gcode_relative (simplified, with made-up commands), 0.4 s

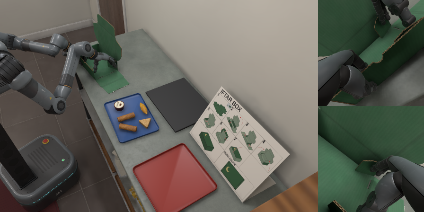R 581 -180 54, 0 -1 -100, 99 -17 0, 96, tips 22 -13 122, 29 105 124, 6 107 125, -18 107 121. L 532 -17 27, 1 -1 -100, -96 28 -1, 0, tips 16 -39 123, 24 -53 125, 6 -52 124, -13 -49 121. Base. Camera -160 -1345 1128, 50 47 -73, 69 -73 0

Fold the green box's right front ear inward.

T1 G91 G1 X-12.6 Y-51.0 Z1.0 A1.2 B-2.9 C5.7 S76.2
T1 M100 (thumb) -4.8 14.7 1.7
T1 M100 (index) -1.1 -17.2 1.7
T1 M100 (middle) 0.0 -14.5 0.0
T1 M100 (ring) 1.7 -13.5 0.1
